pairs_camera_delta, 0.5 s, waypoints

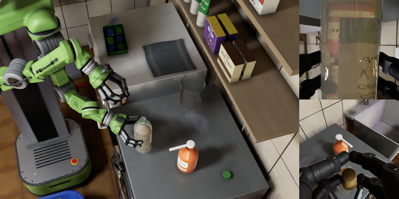R -97 -12 1287, 72 65 25, -46 72 -53, 0, tips 18 -6 146, 18 7 146, -18 17 147, -18 -18 147. L -29 155 1495, 90 43 -2, 38 -77 52, 66, tips 19 42 146, 18 -40 146, -18 -39 146, -18 40 146. Camera 1449, 1 -59 -81

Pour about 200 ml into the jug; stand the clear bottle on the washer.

R: position x=+0 y=-1 z=+0 thumb thumb_x=+0 thumb_y=+2 thumb_z=-1 index index_x=+0 index_y=-4 index_z=-2 middle middle_x=+0 middle_y=-4 middle_z=-2 ring ring_x=+0 ring_y=+6 ring_z=-2 | L: position x=+39 y=-76 z=+17 rotation rx=+12.3 ry=-10.1 rz=-12.3 grip=-15 thumb thumb_x=+0 thumb_y=-24 thumb_z=-5 index index_x=+0 index_y=+36 index_z=-9 middle middle_x=+0 middle_y=+35 middle_z=-9 ring ring_x=+0 ring_y=-36 ring_z=-10
